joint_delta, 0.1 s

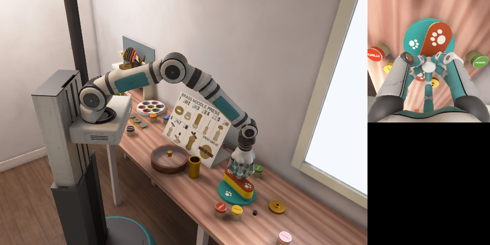R joints 5 60 72 0 47 -6, 708 -55 120, 0 0 -100, 100 2 0, 28, tips 0 -21 147, 21 -7 147, 13 18 147, -14 18 146, -20 -7 147. Torso joints 860. Base. Camera 427 -1064 1004, 0 85 -52, 100 2 4

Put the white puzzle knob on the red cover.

R501500501505496763485t500506497i495502498m497494497r503497498l506502497 B500500500
